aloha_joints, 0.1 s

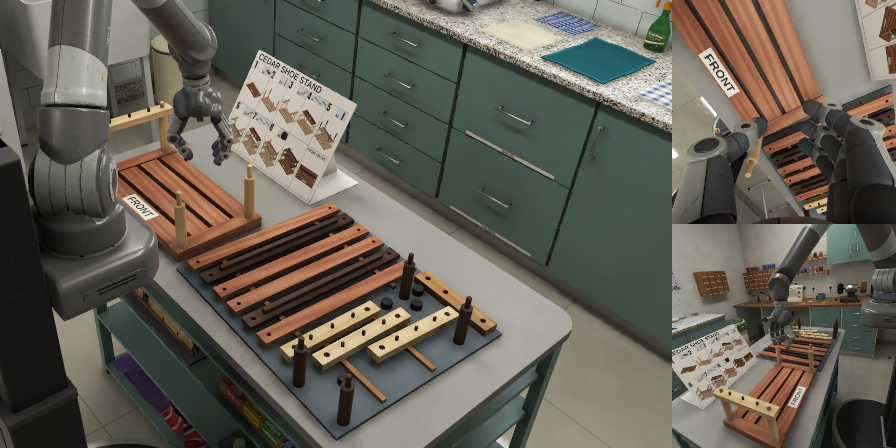R joints -52 31 -21 110 5 43 41, 495 294 221, 6 1 -100, 86 -50 5, 45, tips 0 -35 176, 30 33 178, 0 33 178, -30 33 178. Torso joints 872. Base. Camera -329 -988 1131, 57 57 -59, 74 -67 8
[-0.914, 0.549, -0.372, 1.928, 0.081, 0.759, 0.711, 0.29, 0.000, -0.035, 0.176, 0.030, 0.033, 0.178, 0.000, 0.033, 0.178, -0.030, 0.033, 0.178, 0.872, 0.000, 0.000, 0.000]

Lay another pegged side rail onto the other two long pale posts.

[-0.782, 0.511, -0.322, 1.987, 0.070, 0.717, 0.493, 0.30, 0.000, -0.035, 0.176, 0.030, 0.032, 0.178, 0.000, 0.033, 0.178, -0.030, 0.032, 0.178, 0.872, 0.000, 0.000, 0.000]
